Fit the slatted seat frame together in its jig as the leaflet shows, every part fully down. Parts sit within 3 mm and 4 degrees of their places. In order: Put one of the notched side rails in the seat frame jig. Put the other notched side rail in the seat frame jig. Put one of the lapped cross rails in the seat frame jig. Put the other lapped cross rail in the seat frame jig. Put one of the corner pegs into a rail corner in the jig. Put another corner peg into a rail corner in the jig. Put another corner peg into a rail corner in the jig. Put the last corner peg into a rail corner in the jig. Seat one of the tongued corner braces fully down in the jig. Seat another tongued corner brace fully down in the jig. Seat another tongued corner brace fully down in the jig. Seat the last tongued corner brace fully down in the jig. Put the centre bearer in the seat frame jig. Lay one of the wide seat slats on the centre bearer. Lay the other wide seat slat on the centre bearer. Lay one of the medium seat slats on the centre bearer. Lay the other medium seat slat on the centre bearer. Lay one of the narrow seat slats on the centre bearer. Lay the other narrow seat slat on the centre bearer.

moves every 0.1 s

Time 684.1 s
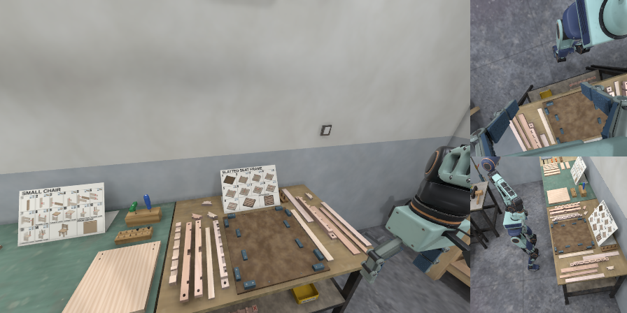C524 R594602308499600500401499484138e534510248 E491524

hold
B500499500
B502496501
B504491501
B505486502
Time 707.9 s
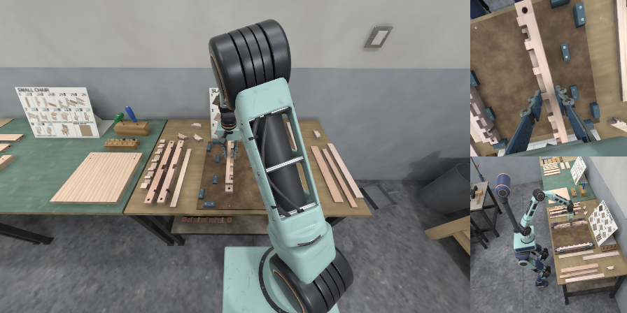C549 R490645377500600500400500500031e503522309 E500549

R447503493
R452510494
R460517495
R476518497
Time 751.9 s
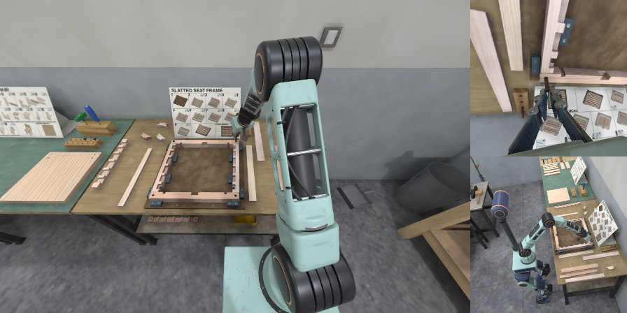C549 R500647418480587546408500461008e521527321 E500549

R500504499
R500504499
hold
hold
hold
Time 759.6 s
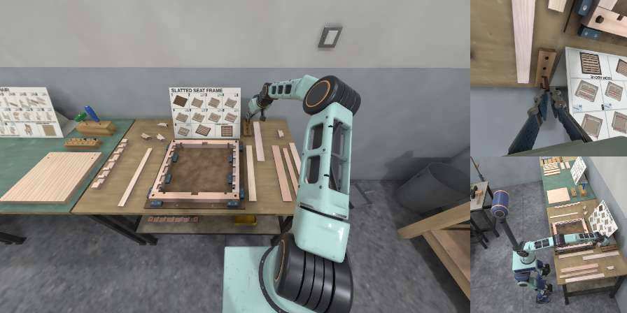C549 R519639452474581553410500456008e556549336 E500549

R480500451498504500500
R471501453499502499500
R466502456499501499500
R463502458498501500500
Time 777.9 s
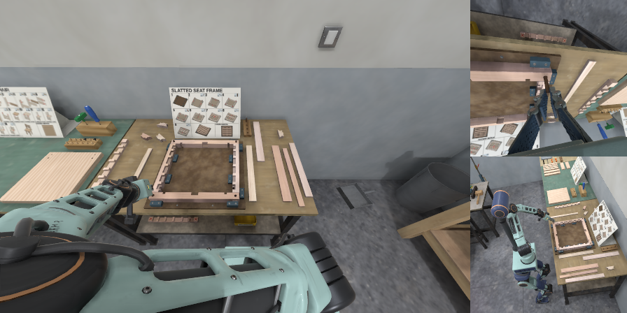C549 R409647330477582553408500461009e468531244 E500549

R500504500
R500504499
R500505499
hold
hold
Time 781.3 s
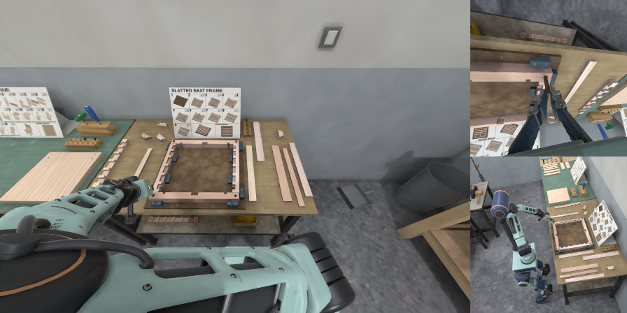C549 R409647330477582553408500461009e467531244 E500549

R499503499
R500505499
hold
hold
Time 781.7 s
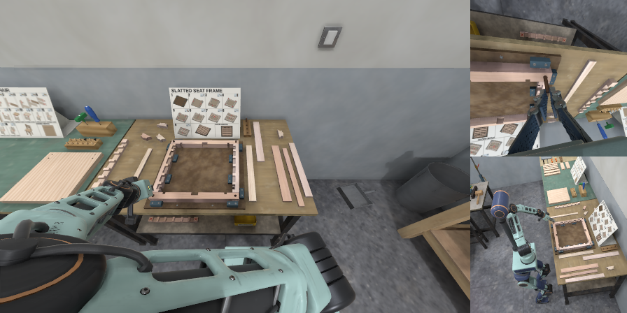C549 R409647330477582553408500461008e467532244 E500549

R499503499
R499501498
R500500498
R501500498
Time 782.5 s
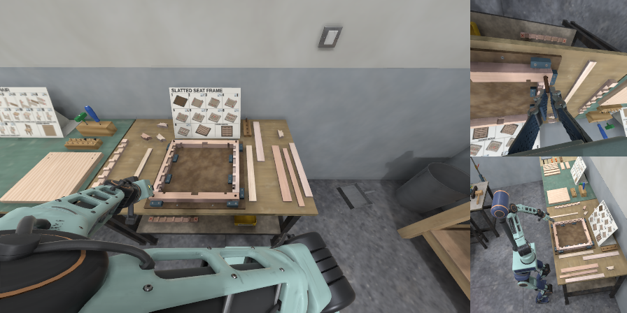C549 R409647330477582553408499461009e468531244 E500549

R498500502
R497500500
R498500498
R499501497
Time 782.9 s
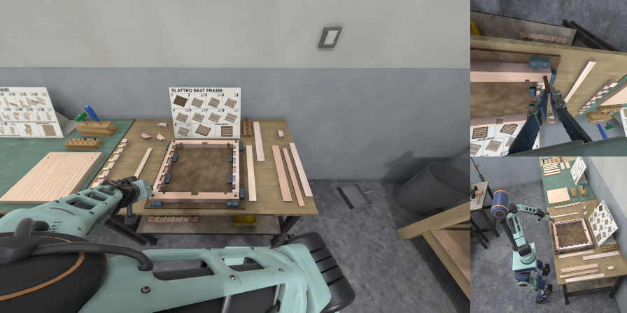C549 R409647330477582553408500461009e467531244 E500549

R501503499
R502505500
R502505501
hold
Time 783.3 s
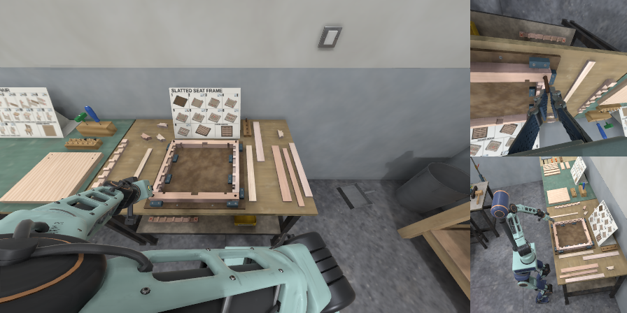C549 R409647330477582553408499461009e467532244 E500549

hold
hold
R501499500
R502494500
R501489501
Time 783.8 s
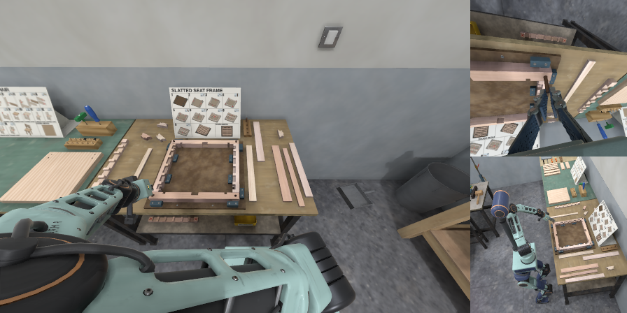C549 R409645330477582553408500461009e468531244 E500549

R500488500
R500493500
hold
hold
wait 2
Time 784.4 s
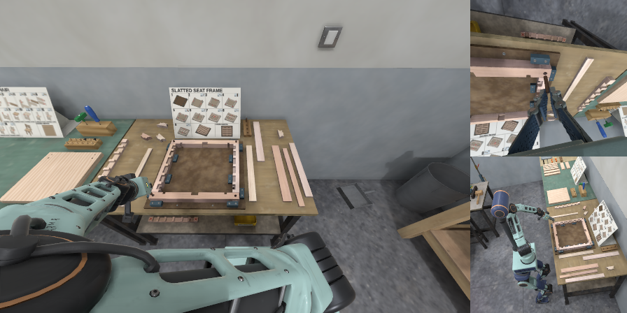C549 R409643330477582553408500461009e470529243 E500549

Re503496507
Re505493513
Re505493514
Re505493514
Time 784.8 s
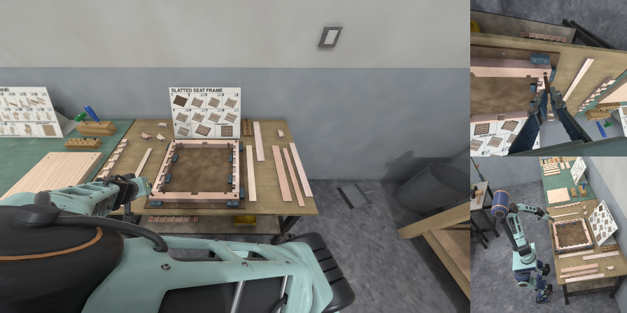C549 R409643330477582553408500461009e471527247 E500549

Re505493514
R500500500e505494514
Re505494515
Re506494517
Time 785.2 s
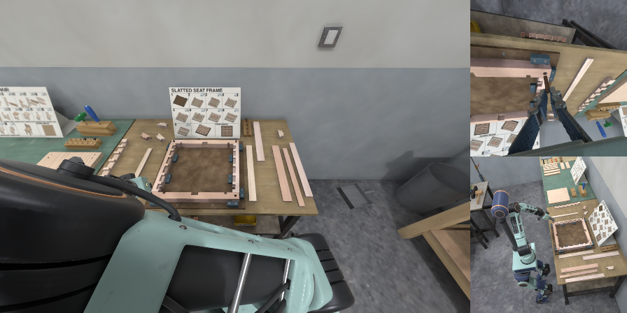C549 R409643330478582553408500461009e473524253 E500549

Re506494518
Re506494519
R500501500e504496514
R500502500502500501500e499501501
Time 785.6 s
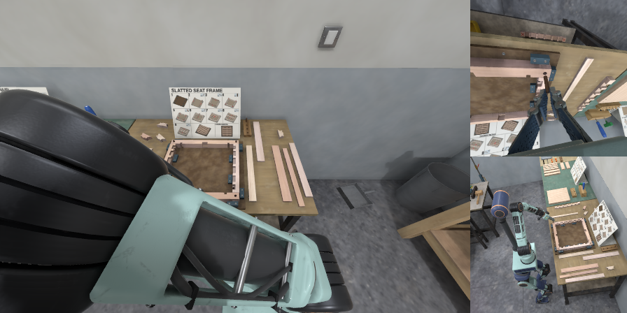C549 R409643330478582553408500461009e475522260 E500549

R500504499504500501500e494506487
R500505499505500501500e489510477
R499505499505500502500e488512473
R499505500505500502500
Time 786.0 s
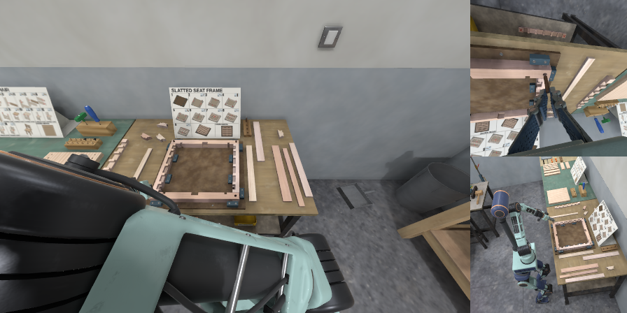C549 R409645330476578558408500461009e472525253 E500549

R500504500504500501500
R500503499503500501500
R500502499502500501500
hold
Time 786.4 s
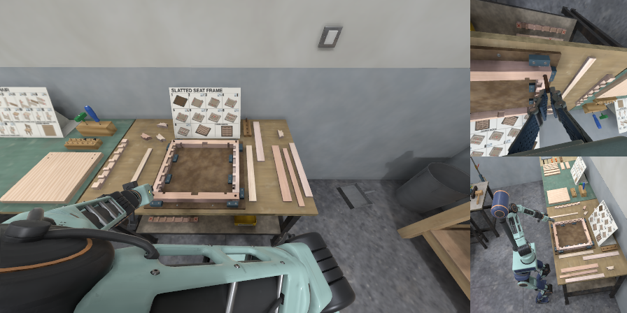C549 R409646330474575561408500461009e469530245 E500549

hold
hold
hold
R501501500
R502502500
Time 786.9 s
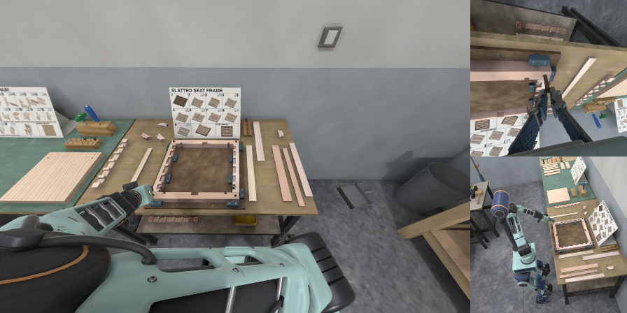C549 R409646330474574562408500461009e469530244 E500549

R501502501
R500502501
hold
R500502500
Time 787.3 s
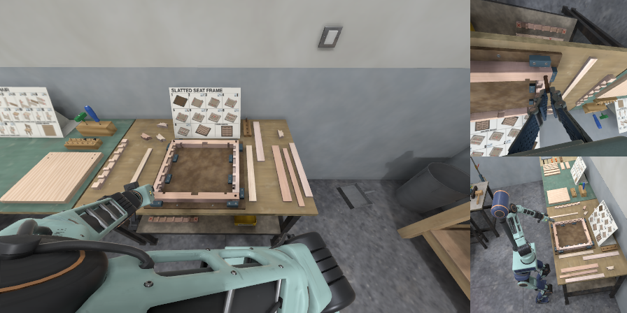C549 R409647330474574562408500461009e468531243 E500549

hold
R500502500
hold
hold
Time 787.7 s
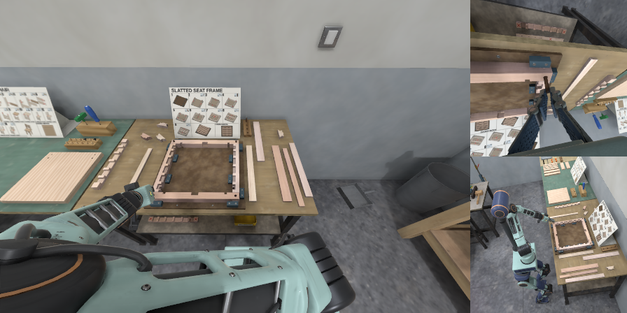C549 R409648330474574562408501461009e468531243 E500549

R500500500
hold
hold
Re501498504
hold
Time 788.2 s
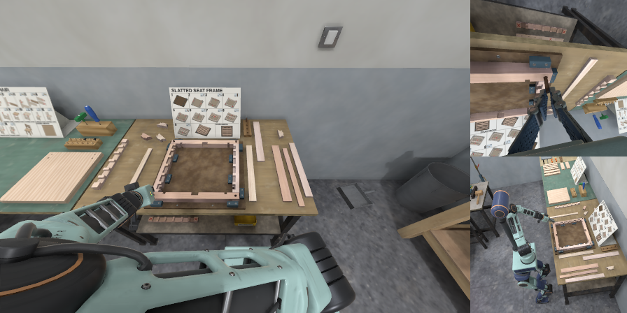C549 R409648330474574562408500461009e468531244 E500549

Re502496508
R500502500
R500504500
R500507500
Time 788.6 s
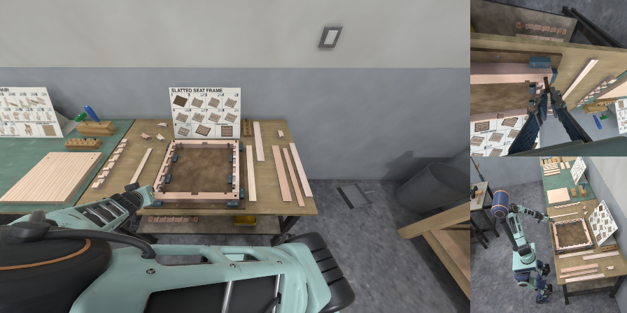C549 R409649330474574562408500461009e468531245 E500549

R500508500
R500509500
R500509500
R500508500
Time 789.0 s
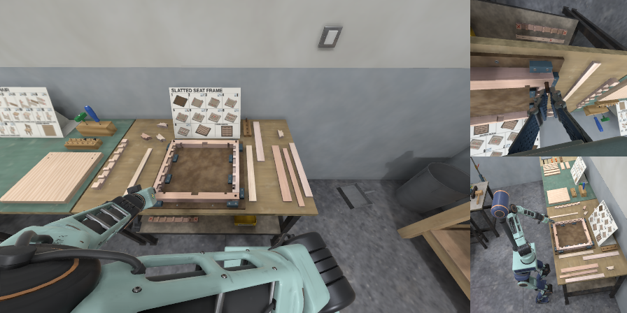C549 R409652330474574562408500461009e465535243 E500549

R500508500
R500507500
R500505500e498503501
Re500500503
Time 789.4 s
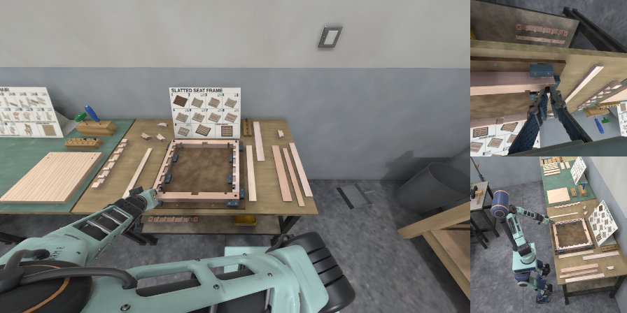C549 R410655330474574562408501461009e463538241 E500549

hold
hold
R500502500
hold
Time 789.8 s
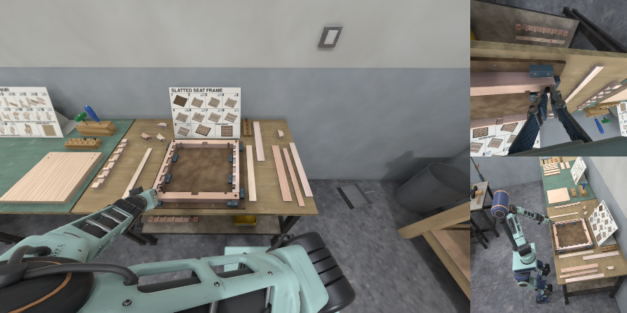C549 R409655330474574562408500461009e463538241 E500549

hold
R500503500500500499510
R500503500500500499509
hold
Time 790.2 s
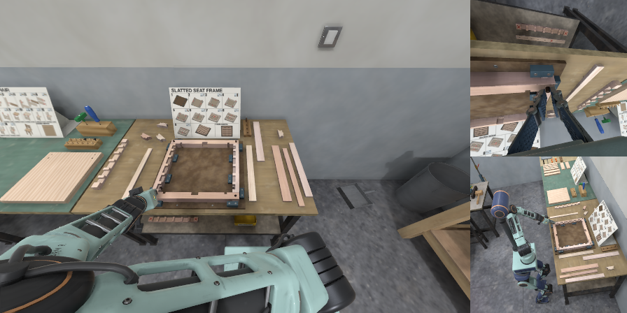C549 R409655330475574562408501461016e463538241 E500549

R499503500
hold
hold
hold
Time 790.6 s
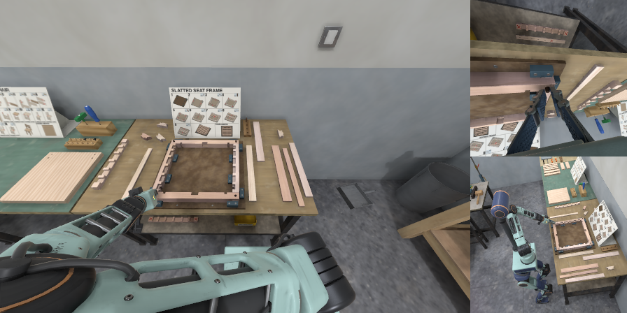C549 R409655330475574562408501461016e463537242 E500549

Re499500503
Re500497508
R500501500e502494511
R500493500e507488512
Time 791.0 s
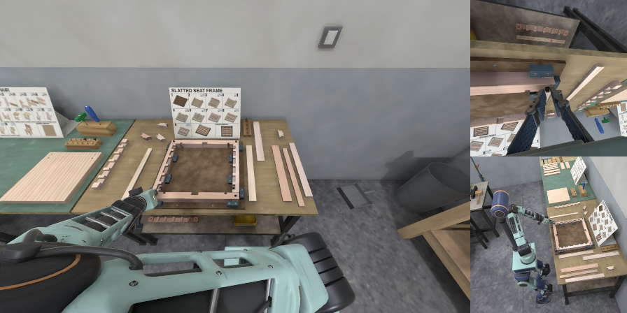C549 R409655330475574562408501461017e464536244 E500549

R502488501e510487509
R508490504e507492500
R511497505e501500492
R507503503e496506489
